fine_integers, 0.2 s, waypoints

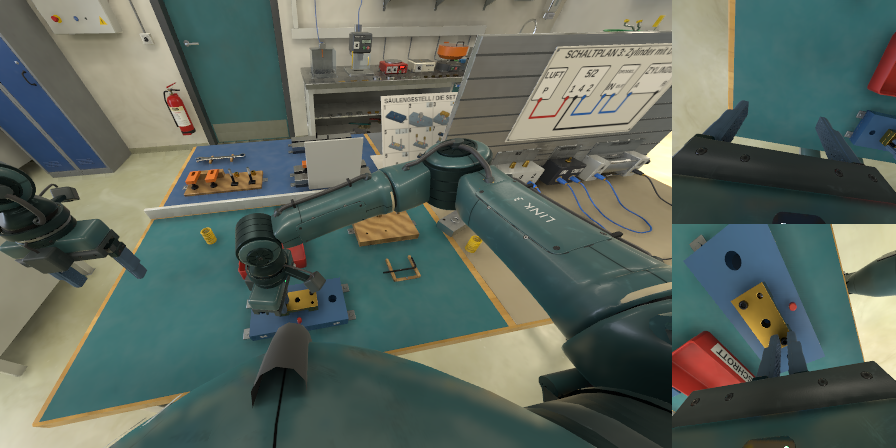R 342 61 63, 1 0 -100, -97 25 0, 11. L 410 369 151, 0 0 -100, 0 -100 0, 95. Base. Head -10 45. Camera 109 -14 518, 70 -12 -71, -17 -99 0
34198,6059,6262,-19260,24758,-38,1086,41013,36925,15078,31379,5,52,9486,0,0,0,-1731,7856

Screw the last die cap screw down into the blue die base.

34218,6056,6243,-19213,24791,-38,0,41035,36896,15086,31359,5,17,9486,-5,14,0,-1724,7848
